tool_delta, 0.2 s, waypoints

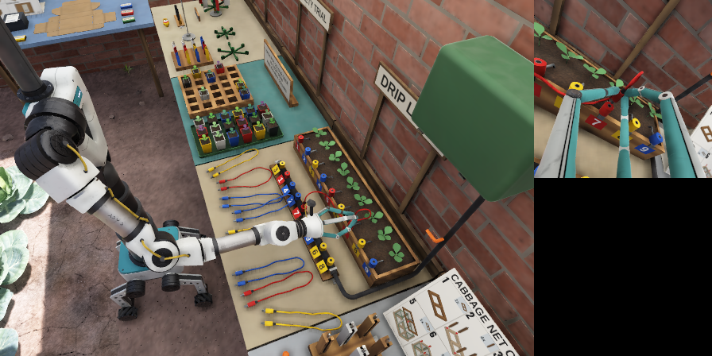R 295 998 602, 92 22 32, 35 -11 -93, 8, tips 0 -14 198, 5 6 197, -5 7 197. Base. Camera 1156, -1 79 62, 100 1 0

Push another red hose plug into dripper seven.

R486498503501499497492t500514495i488490494m509490495 B500500500
